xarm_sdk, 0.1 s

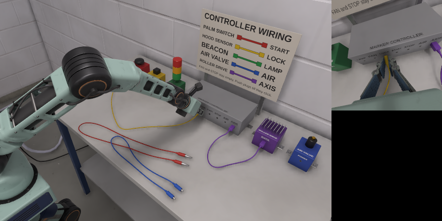R 733 -199 54, 69 1 -73, 1 -100 -1, 12. Base. Camera 21 -629 755, 57 50 -65, 66 -75 0
arm.set_servo_cartesian([733.5, -199.5, 53.5, -179.5, -43.5, 0.1])
arm.set_gripper_position(73)
base.move(0.0, 0.0, 0.0)

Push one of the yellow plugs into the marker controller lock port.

arm.set_servo_cartesian([743.4, -200.1, 54.5, -179.6, -44.7, 0.1])
arm.set_gripper_position(2)
base.move(0.2, -0.1, 0.0)
